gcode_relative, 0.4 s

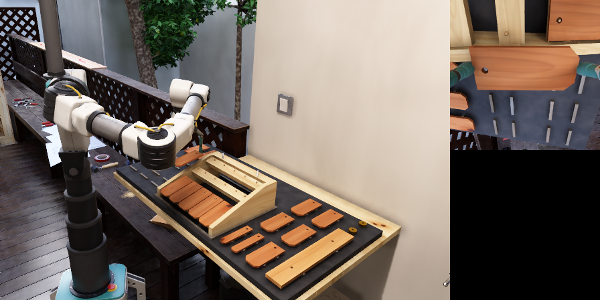R 416 -34 166, 2 31 -95, -100 1 -2, 147, tips 0 -77 200, 67 39 199, -75 43 199. Base. Camera 294 -1411 764, 20 90 -39, 98 -20 3

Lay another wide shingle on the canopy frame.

G91 G1 X13.6 Y-46.9 Z-27.9 A0.7 B-1.3 C0.0 S132.4
